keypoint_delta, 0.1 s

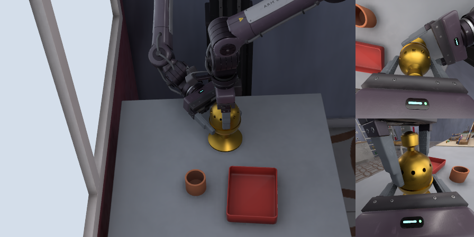R 49 1249 1118, 61 17 -77, -79 0 -62, 89. L 50 1212 1116, 0 100 0, -3 0 100, 83. Camera 2175, -5 74 67, 100 7 0

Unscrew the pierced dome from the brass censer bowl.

R500500500492499494508500507 L500500501458500476543499523
